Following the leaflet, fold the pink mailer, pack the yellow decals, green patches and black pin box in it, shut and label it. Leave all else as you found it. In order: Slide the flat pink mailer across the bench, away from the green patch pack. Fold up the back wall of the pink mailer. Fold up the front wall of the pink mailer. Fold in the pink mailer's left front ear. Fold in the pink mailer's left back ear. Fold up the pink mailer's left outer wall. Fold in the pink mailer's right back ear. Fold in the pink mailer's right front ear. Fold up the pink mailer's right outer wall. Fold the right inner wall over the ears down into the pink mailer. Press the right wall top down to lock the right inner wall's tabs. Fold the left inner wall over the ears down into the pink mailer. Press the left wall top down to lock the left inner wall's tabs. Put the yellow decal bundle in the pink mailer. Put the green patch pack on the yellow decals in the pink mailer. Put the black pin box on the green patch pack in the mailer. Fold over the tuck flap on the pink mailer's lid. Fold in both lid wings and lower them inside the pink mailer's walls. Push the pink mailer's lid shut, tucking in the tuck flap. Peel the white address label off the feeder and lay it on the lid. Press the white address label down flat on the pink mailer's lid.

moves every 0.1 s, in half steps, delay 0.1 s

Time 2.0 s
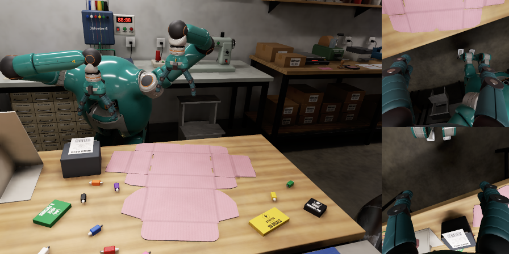C525 R407613518500600500600500491126t500425646i512574647m488574647e334567513 L488584521499600500400499510126t500575645i512426647m488426647e518547586

hold
R500496500 L500496500
R500488500e504504498 L500488500e510502493
R500476500e505500496 L500476503e519498487
R502466501e506488499 L500466500e519486487
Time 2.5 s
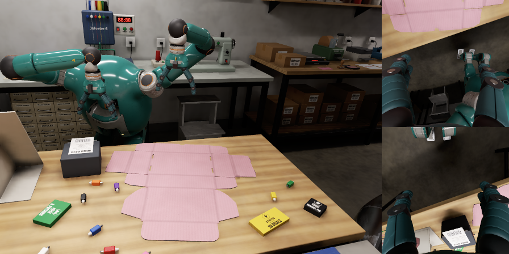C525 R407611518500600500600500491126t500425646i512574647m488574647e334567513 L488582521499600500400499510126t500575645i512426647m488426647e519547586

R500456500e506476502 L500456500e515478486
R500448500497500500500e507472505 L500448500498500499500e512476484
R500450500e505470503 L500452500e511474488
R500454503e504466505 L499456502e510470490
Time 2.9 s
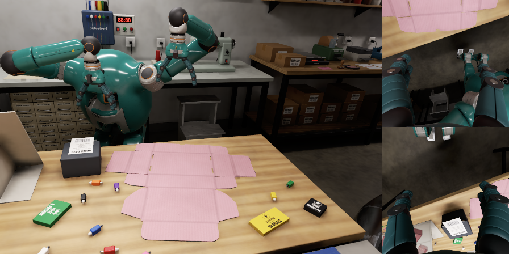C525 R408601518500600499600500491126t500425646i512574647m488574647e335563513 L488572521500600499400500510126t500575645i512426647m488426647e522543583

R500456500e501464506 L499456502e509468491
R500456500e501462508 L500456500e509468491
R500460500e500462507 L500460500499500502500e507468493
R500458500e500462510 L500458500e509468494
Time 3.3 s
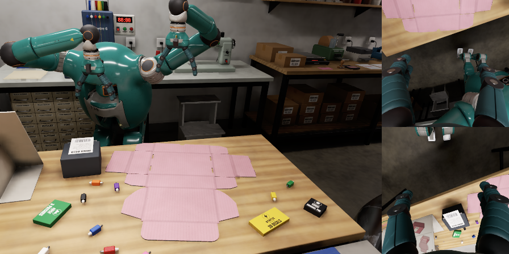C525 R407591518500600499600500491126t500425646i512574647m488574647e336555515 L488562522500600499400500510126t500575645i512426647m488426647e524536580

R499456502e500458510 L499456502e507464493
R499454502e501456513 L500454503e506462495
R500456500497500500500e500456514 L500456503e505460496
R500458500e500456517 L502456501498500499500e503456502
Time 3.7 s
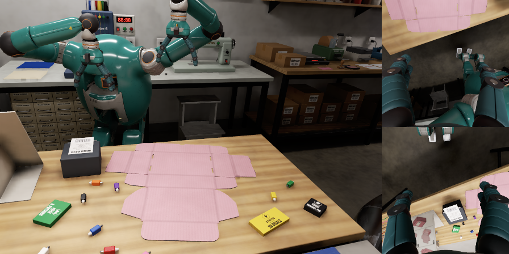C525 R407581518500600499600500491126t500425646i512574647m488574647e336546517 L488553522499600498401499510126t500575645i512426647m488426647e526528579

R502456501e499454519 L502454501e497446510
R500458503e500458520 L499460502e494440518
R499460502e501458523 L499460502e489428526
R500460500e500458527 L500458500e480416535
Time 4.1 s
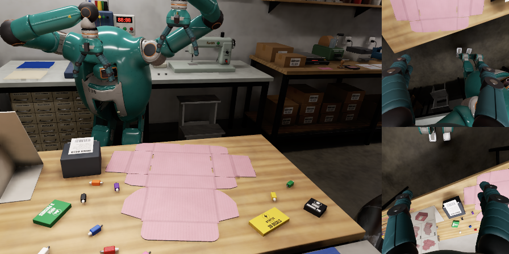C525 R408572519500600498600500491126t500425646i512574647m488574647e336536521 L488543523500600498400500510126t500575645i512426647m488426647e525517581

R500464500e501462530 L501462498e472412536
R498474499503500500500e502470531 L501472496502500501500e468416531
R500486497e502482531 L499484494503500500500e468426521
R499498494503500500500e503500517 L499498492503500500500e478458507
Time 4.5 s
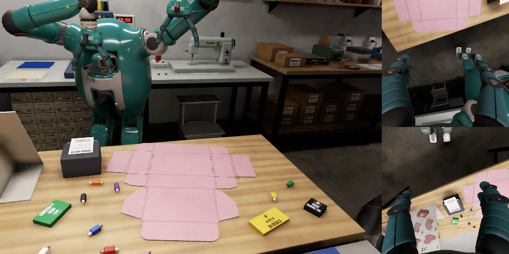C525 R407564518500600499600500491126t500425646i512574647m488574647e336528527 L488536522499600499401500510126t500575645i512426647m488426647e519498588

R500506497503500500500e502512504 L500508493
R500508497
hold
L500494503500500500500
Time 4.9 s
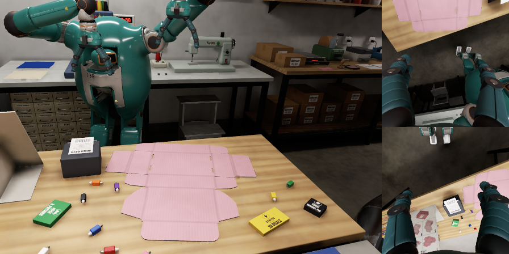C525 R407566518500600501600500491126t500425646i512574647m488574647e337529529 L488537521500600500401500510126t500575645i512426647m488426647e516492589

L500496503
R500496500500500500500 E490506
E465523
E432545
